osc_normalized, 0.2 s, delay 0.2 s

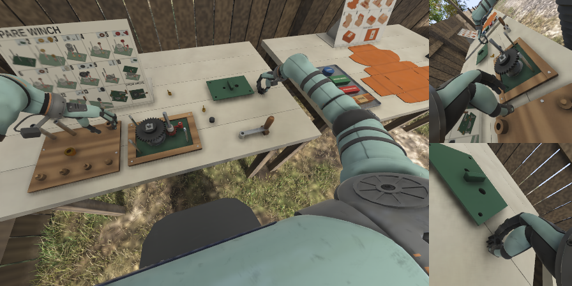R 624 -430 20, 0 0 -100, 98 19 0, 24, tips 13 21 104, 19 57 105, 5 58 105. L 498 237 96, 0 0 -100, -26 96 0, 34, tips 13 -16 105, 20 -63 106, 5 -63 105. Base. Camera 129 -21 499, 47 -17 -87, -28 -96 4

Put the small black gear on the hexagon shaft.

[-0.004, 0.001, 0.063, 0.000, 0.000, 0.000, 0.79, 0.000, 0.000, 0.000, 0.000, 0.000, 0.000, 0.000, 0.000, 0.000, 0.000, 0.000, 0.000, 0.000, 0.000, 0.000, 0.15, 0.000, 0.000, 0.000, 0.000, 0.000, 0.000, 0.000, 0.000, 0.000, 0.000, 0.000, 0.000]
